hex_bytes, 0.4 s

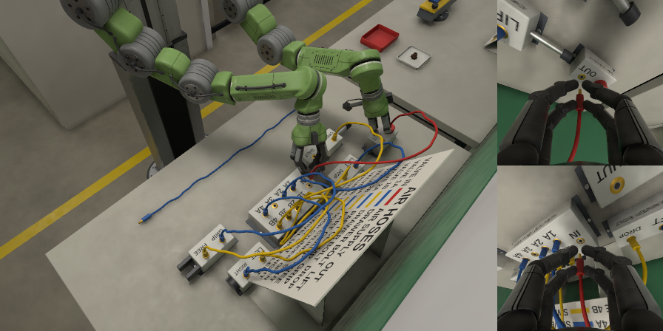R 167 822 543, 10 90 -43, 98 -1 22, 4, tips 18 -10 146, 18 10 146, -18 12 147, -18 -12 147. L 408 822 699, 43 90 -7, 16 0 99, 4, tips 18 10 147, 18 -10 147, -18 -12 147, -18 11 147. Base. Camera 939, -1 83 56, 100 1 0

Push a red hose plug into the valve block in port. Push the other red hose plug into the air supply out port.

8A080D9267E67FB80CF79800800800800800800800800800800800800897819941800800800F7D800800800800800800800800800800800800800800800
